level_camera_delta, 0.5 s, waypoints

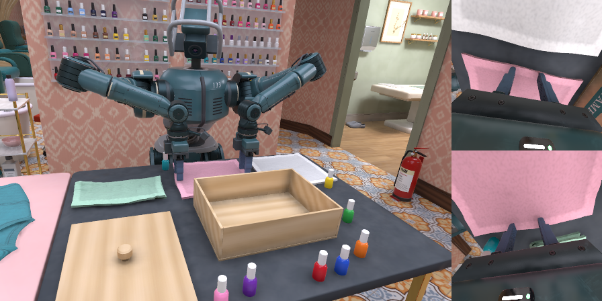R -131 432 889, 1 100 0, 29 -1 -96, 46. L 92 432 951, 1 100 0, 28 0 -96, 46. Base. Camera 457, 2 36 93, 100 -6 0

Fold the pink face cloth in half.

R500511500 L500511500500500500500 B500500500
